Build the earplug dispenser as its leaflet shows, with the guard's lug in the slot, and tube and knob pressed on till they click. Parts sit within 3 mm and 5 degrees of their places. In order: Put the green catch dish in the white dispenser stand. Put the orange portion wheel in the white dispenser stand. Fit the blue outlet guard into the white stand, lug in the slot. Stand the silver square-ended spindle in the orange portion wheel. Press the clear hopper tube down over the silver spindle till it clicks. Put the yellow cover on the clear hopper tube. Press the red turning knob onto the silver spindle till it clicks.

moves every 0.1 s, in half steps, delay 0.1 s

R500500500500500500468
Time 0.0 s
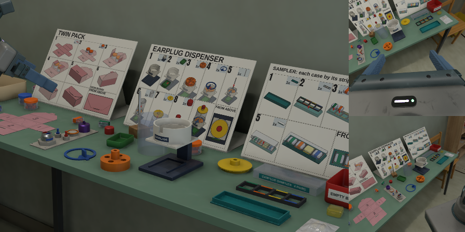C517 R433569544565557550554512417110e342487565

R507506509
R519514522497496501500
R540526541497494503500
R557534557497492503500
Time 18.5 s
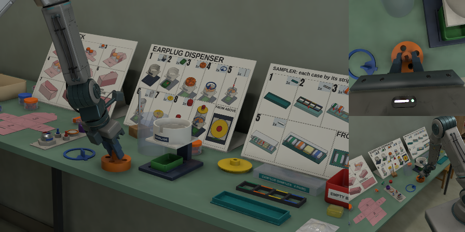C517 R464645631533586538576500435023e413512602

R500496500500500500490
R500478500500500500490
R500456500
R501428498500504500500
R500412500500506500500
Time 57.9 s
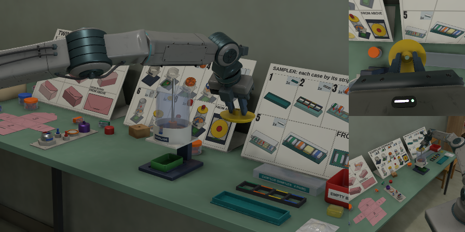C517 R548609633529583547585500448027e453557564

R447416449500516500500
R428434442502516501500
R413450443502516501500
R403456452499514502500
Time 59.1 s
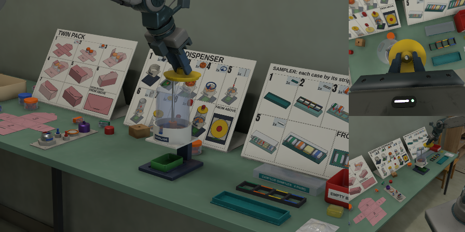C517 R508579614540583538570499428027e419508537

hold
hold
hold
R496500520
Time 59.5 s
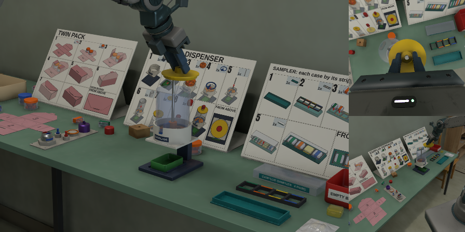C517 R507578614540583538569500428027e418508537

R490500541
R486500563498500499500
R484500569
R486502559
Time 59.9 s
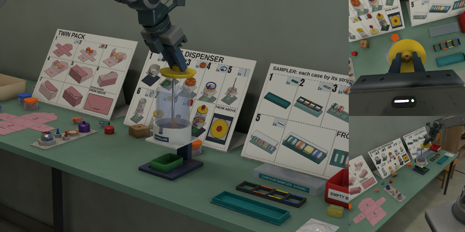C517 R505578623540583538569500428027e419507542

R490504541
R495508519
R497510507
R499512502
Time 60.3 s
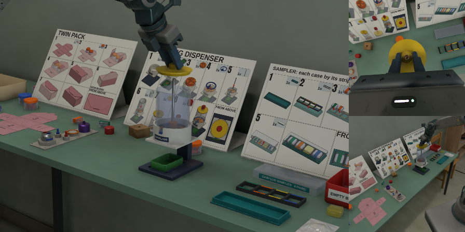C517 R503580630540583538569500428027e420507548

R499512502
R499514502
R500518500
R501526498
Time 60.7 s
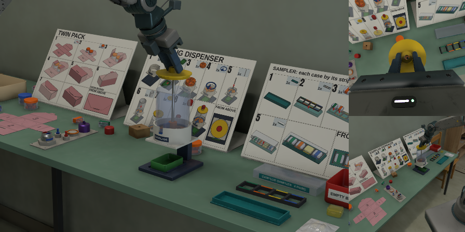C517 R503582630540583538569500428027e421507548

R501534498
R498538499
R498536499
R498530499
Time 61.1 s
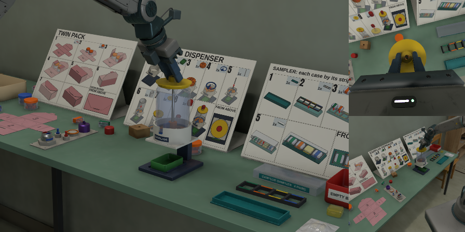C517 R503589630540583538569500428027e422509549

R500520500
R500512500
hold
hold
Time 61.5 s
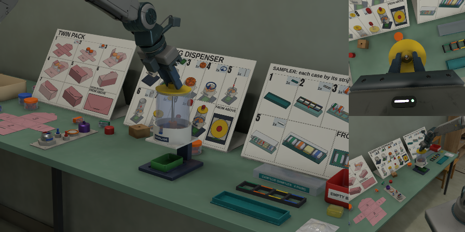C517 R503593630540583538569500428027e424510549

hold
R500498500500500500531
hold
hold
hold
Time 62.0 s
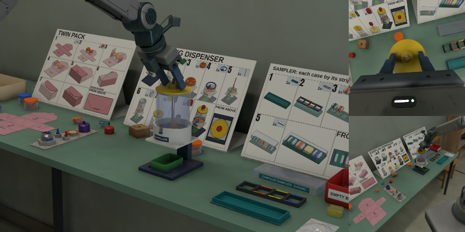C517 R503593630540583538569500428056e424509549

R495492496
R487474489
R478452481
R475436477500498500500
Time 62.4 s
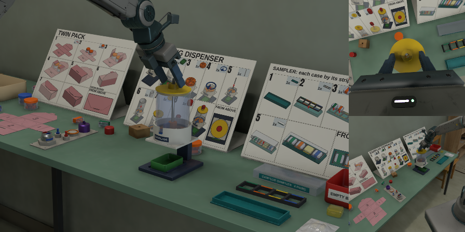C517 R502590629540583538569500428058e422508548

R478434485500490500500
R481442499499476502500
R478468524499466502500e515518473
R469500552499462502500
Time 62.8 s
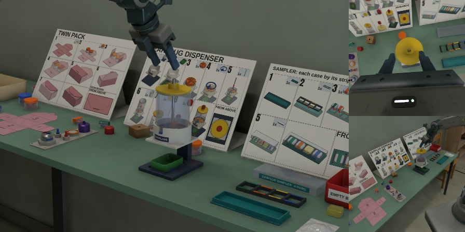C517 R497577627536584542576500435058e417506542

R457532578500464500500
R451552588500466500500
R450560586500468500500
R450562586499466502500
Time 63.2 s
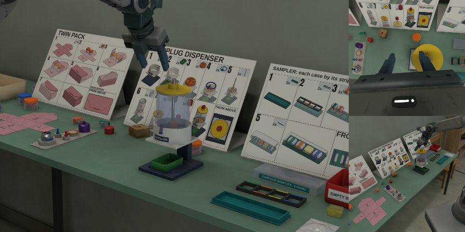C517 R490582639526584548588500453058e424511543

R449564587499464502500
R449564587500464500500
R447562587500464500500
R448562585500464500500
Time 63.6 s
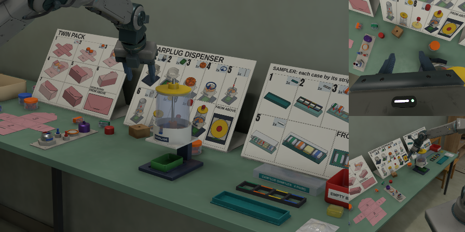C517 R478597659512584553598500479058e434520551

R450564586500462500500
R450564584500462500500
R450562584500464500500e533560571
R448562583500468500500e526560577
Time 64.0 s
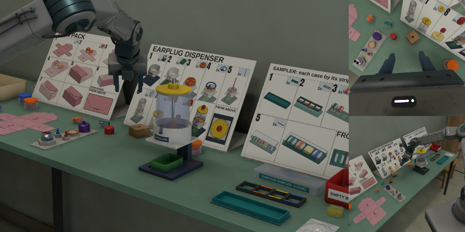C517 R468609676497584554600500505058e444533562

R448566583500468500500
R452572578500466500500
R460572564500466500500
R469570546501466498500
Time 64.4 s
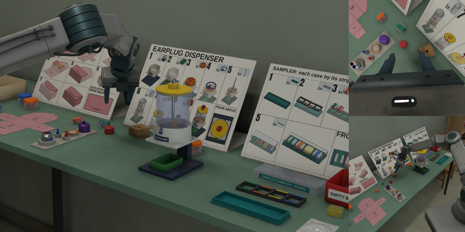C517 R458623692485585551596500528058e448547578

R481558527501472498500
R491546512500478500500
R499528504500488500500
hold
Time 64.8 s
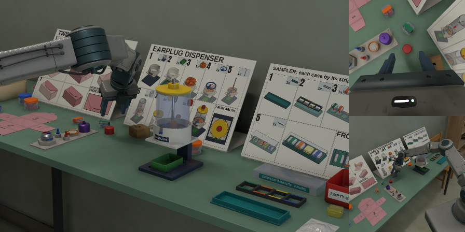C517 R454634697476585547589500545058e451560586

R499502497
hold
hold
R497516507
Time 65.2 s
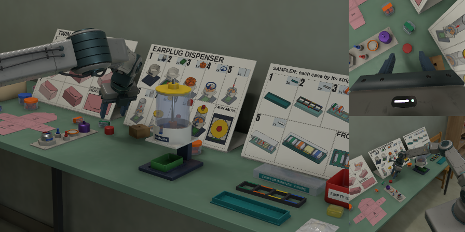C517 R454635697476585547589500546058e451562586

R494532515
R489548522
R489550522
R490548520
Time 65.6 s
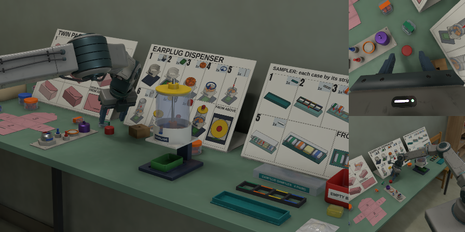C517 R453642700476585547589500546058e451565589

R491538518
R493528517
R493522512
R495516507
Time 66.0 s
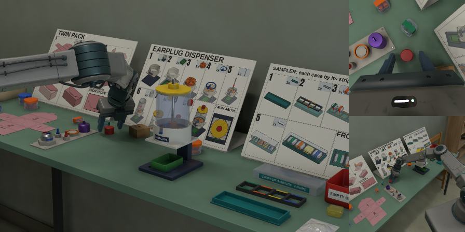C517 R451649703476585547589500546058e450571594

hold
hold
hold
R500498500500500500460
R500498500500500500460
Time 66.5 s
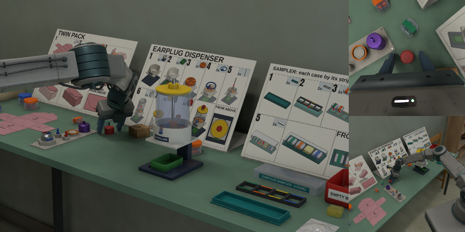C517 R451651704476585547589500546058e450572595

R500500500500500500460
R500500500500500500490
R500488500500500500490
R500466500500500500490
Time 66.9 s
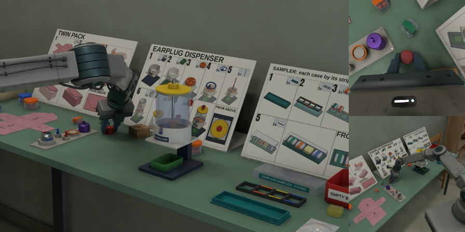C517 R451651704476585547589500546031e450572595

R502438501500504500500
R502412501500514500500
R506398496500526500500e488406482
R513400484500534500500
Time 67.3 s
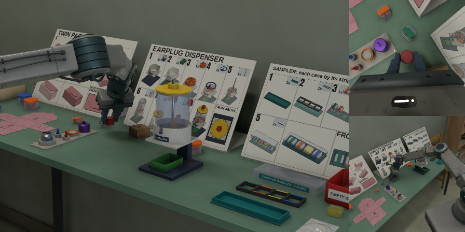C517 R451640704478585548591500542031e449565593

R522410466500538500500
R534420445499536502500
R543426427500534500500
R550436414500532500500
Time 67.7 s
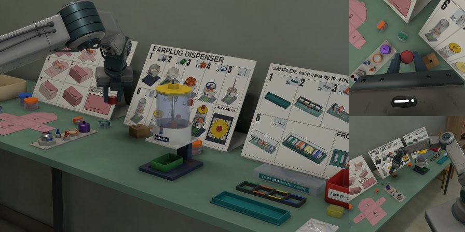C517 R455621698490585552598500519031e446544585

R550442410500532500500
R551446408499532502500
R553446409499534502500
R553446409498534499500
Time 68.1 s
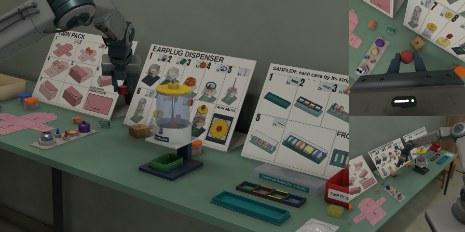C517 R465609681502585553600500496031e442530570

R553446409498534499500
R553446409500534500500e452442447
R553448407500534500500
R553448407500534500500
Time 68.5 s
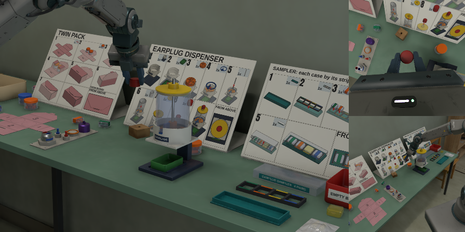C517 R476598662515585551596500473031e433519557

R551446406500534500500
R553446407500532500500
R551448406498530499500
R553452407498530499500
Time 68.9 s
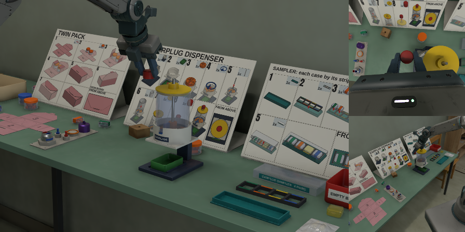C517 R487587644526585547587500451031e424510548

R548464416500530500500
R536480435500528500500
R522496461500524500500
R511504483500518500500
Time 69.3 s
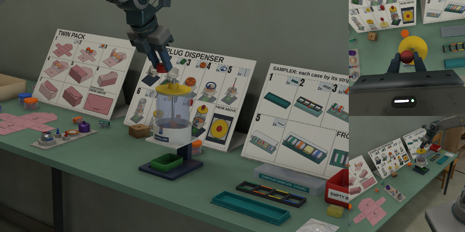C517 R496580627535585540576500434031e418506542

R504508495500510500500
R501510498
R500508500500502500500
hold
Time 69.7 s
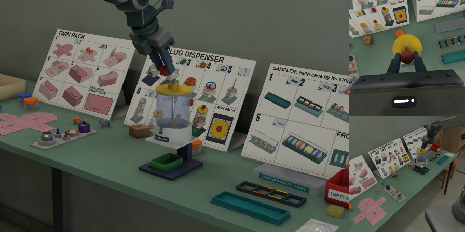C517 R498581625538585537570500428031e416504544

hold
hold
R511500511
R524502522
R530504529
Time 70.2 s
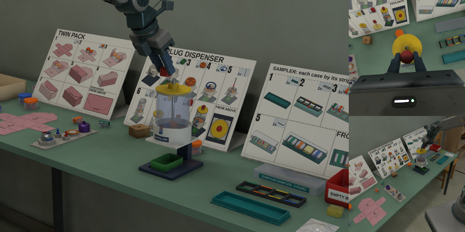C517 R498582625538585537569500428031e417505545

R525506525
R514506514
R506510507
R502512501
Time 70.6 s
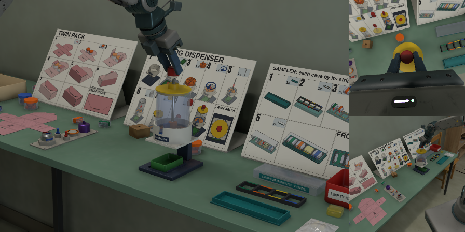C517 R503583630538585537569500428031e422508548

R500514500
R500514500
R500516500
R500514500
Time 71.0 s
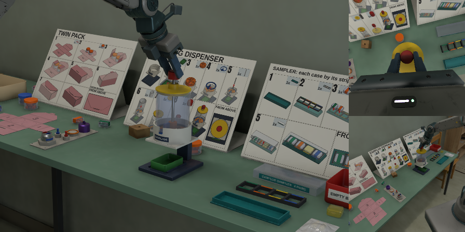C517 R503586630538585537569500428031e423509549

R500512500
hold
hold
hold
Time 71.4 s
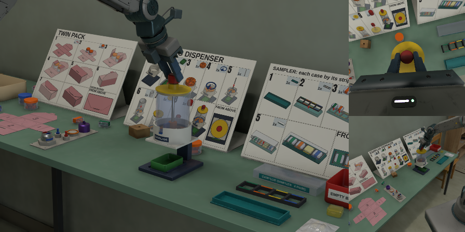C517 R503588630538585537569500428031e423509549

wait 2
R500504500
R500508500
R498512499
R500514500
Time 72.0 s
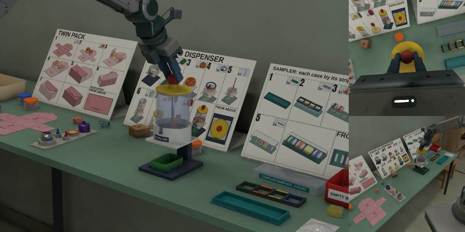C517 R503588630539584537569500428031e423509549

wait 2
R500510500
R500506500
R500504500
hold
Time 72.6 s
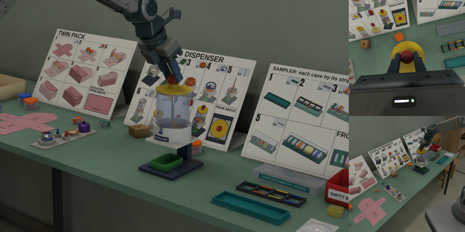C517 R503588630539584537569500428031e423509549

hold
R502510501
R502514501
R502520501
R502522501
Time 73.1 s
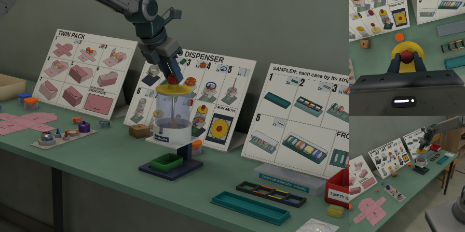C517 R503588630539584537569500428031e423509549

hold
hold
R501514498
R499506497
hold
